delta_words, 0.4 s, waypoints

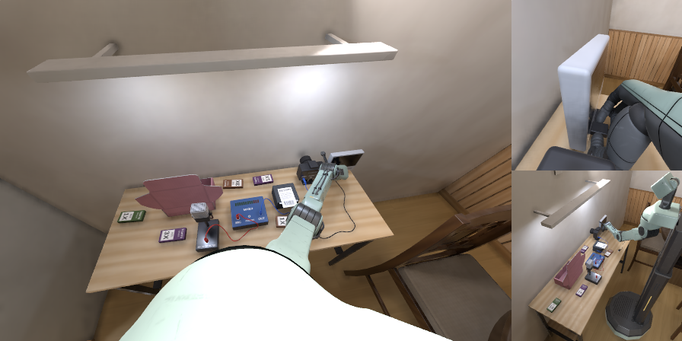R 454 799 644, -2 87 49, 100 -1 7, 10, tips 19 36 128, 23 75 132, 8 54 76, -14 51 67. Base. Camera 852, 0 77 64, 100 0 0

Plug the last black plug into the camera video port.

R right 4 up 7 near 12 ccw 1 open 13t503492501i499508498m500499510r500498509 B500500500
